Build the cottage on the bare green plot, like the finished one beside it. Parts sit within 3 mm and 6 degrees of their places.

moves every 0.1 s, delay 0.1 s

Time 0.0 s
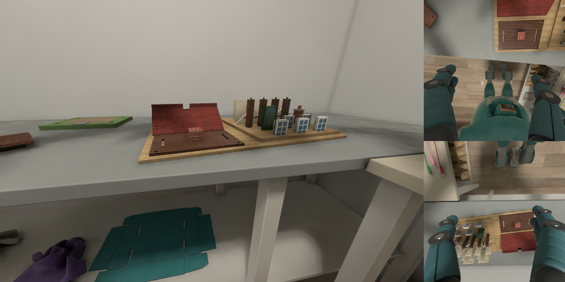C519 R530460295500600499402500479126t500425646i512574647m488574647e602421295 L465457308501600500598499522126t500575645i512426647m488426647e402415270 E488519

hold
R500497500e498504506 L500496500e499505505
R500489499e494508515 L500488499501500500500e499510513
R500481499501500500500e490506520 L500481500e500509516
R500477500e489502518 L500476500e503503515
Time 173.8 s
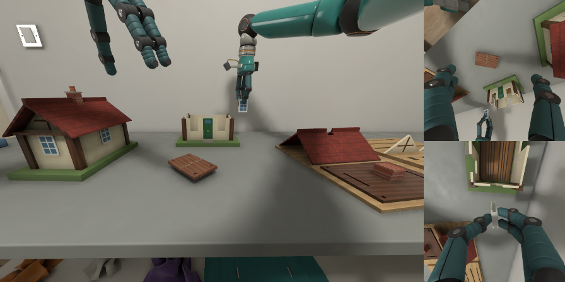C517 R529502397499600503486497599006t500489646i512512646m488513646e576456341 L465485316515597521417500556126t500575645i512426647m488426647e414428240 E454518

B511506518
hold
hold
hold
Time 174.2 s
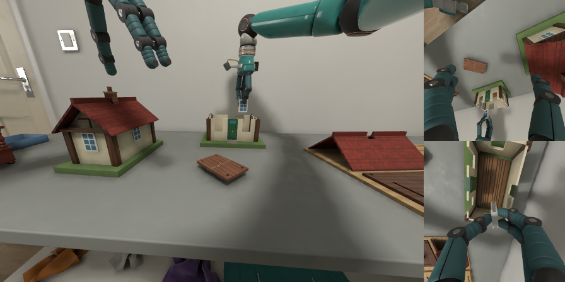C517 R529502397499600503486497599006t500489646i512512646m488513646e579456340 L465485316515597521417500556126t500575645i512426647m488426647e416428241 E454518

hold
hold
hold
hold
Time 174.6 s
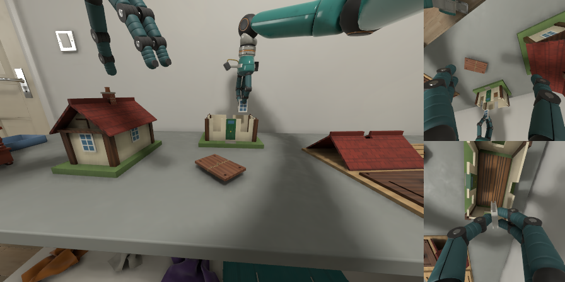C517 R529502397499600503486497599006t500489646i512512646m488513646e579456340 L465485316514597521417500556126t500575645i512426647m488426647e416428241 E454518

R495500506500503500500
R487500514500507500500
R479500522500512500500
R475501526501514499500
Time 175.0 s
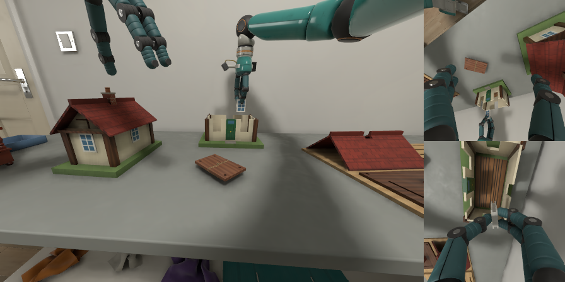C517 R525502401499600503493497600006t500489646i512512646m488512646e570462344 L465485316514597521417500556126t500575645i512426647m488426647e415428241 E454518

R478505520501511499500
R486509512500507499500
R495507506
R499502502501501500500
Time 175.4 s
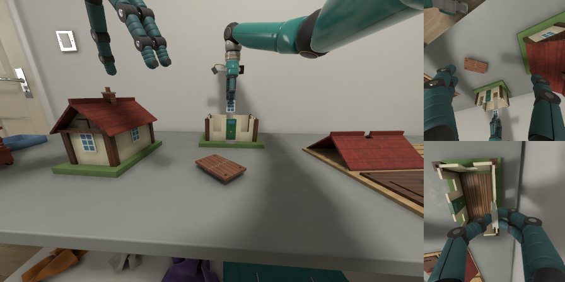C517 R517504408500600503508497600006t500489646i512512646m488512646e559465348 L465485316514597521417500556126t500575645i512426647m488426647e416428241 E454518

hold
hold
hold
hold
hold
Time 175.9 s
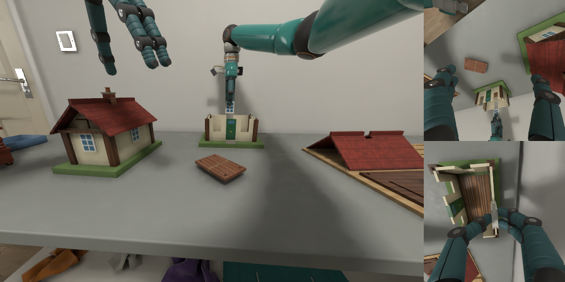C517 R517504409500600504508496600006t500489646i512512646m488512646e559465348 L465485316514597521417500556126t500575645i512426647m488426647e415428241 E454518

R501502500
R501504500501500500500
R500505500
R500506500
R500506500i500495499m500495498
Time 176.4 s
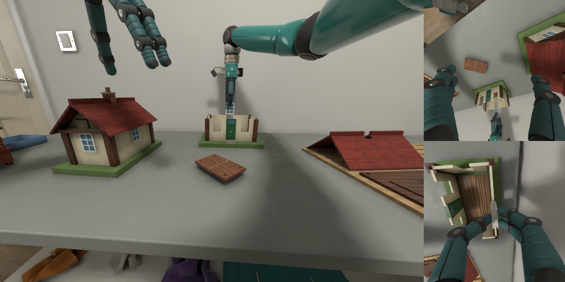C517 R517506409500600505508495600006t500489646i512512646m488512646e560466347 L465485316514597521417500556126t500575645i512426647m488426647e415428241 E454518

R500505500
R500503500
hold
hold
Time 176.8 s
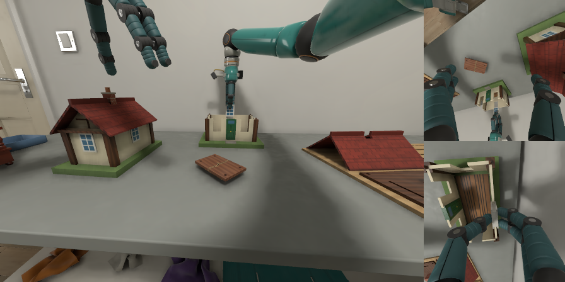C517 R517508409500600505508495600006t500489646i512512647m488512646e561467347 L465485316514597521417500556126t500575645i512426647m488426647e415428241 E454518

hold
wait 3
R500508500
R500516501
R500521500
